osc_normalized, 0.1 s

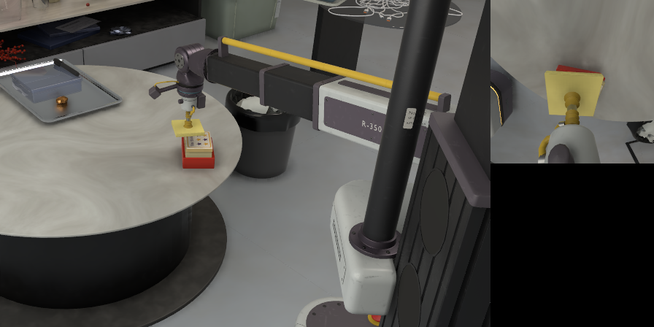R 643 522 108, 0 1 -100, 85 53 0, 0. Camera -886 429 935, 85 -4 -52, 0 -100 7

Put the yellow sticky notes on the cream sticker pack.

[0.028, -0.031, -0.038, 0.002, 0.001, -0.051, 1.00]
